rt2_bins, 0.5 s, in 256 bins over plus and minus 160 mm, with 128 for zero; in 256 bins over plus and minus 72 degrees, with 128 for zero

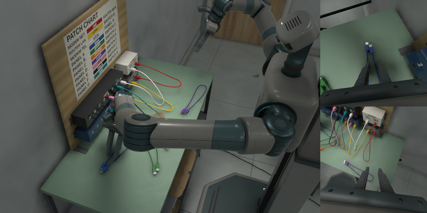R 471 -347 259, 36 10 -93, 25 -97 -1, 34. L 669 267 20, 9 41 -91, 98 -19 0, 29. Base. Camera 210 978 1054, 24 -70 -67, -94 -34 2

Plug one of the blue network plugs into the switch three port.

0 128 128 128 128 128 128 188 127 124 144 128 128 128 196 128 128 128
